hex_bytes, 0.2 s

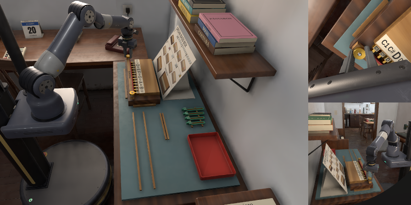R -142 735 1238, 0 100 -1, 93 0 -36, 27. Base. Camera 830, 3 68 73, 100 -4 0

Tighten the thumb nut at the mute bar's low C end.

8028038007F780259E9D7800800800
